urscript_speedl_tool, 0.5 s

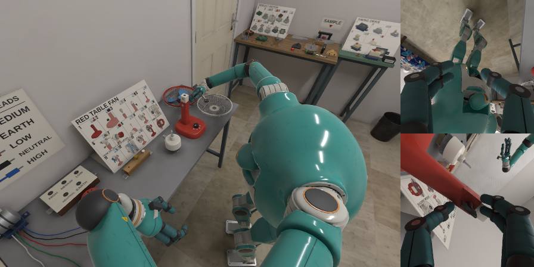R -53 627 870, -52 -1 -85, 58 -74 -35, 43, tips 0 -31 146, 12 30 146, -12 29 146. L -56 539 190, 52 83 21, -47 6 88, 46, tips 0 32 145, 12 -31 147, -12 -31 147. Base. Camera 796, 2 71 70, 100 -2 0

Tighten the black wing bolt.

speedl(in_tool([-0.004, 0.003, 0.001, 0.00, 0.00, -2.10]), a=5) # right
rq_move(168) # right
set_thumb([0.000, 0.000, 0.000]) # right
set_index([0.000, 0.000, 0.000]) # right
set_middle([0.000, 0.000, 0.000]) # right
speedl(in_tool([0.000, 0.000, 0.000, 0.00, 0.00, 0.00]), a=5) # left
rq_move(161) # left
set_thumb([0.000, 0.000, 0.000]) # left
set_index([0.000, 0.000, 0.000]) # left
set_middle([0.000, 0.000, 0.000]) # left
set_base([0.000, 0.000, 0.000])
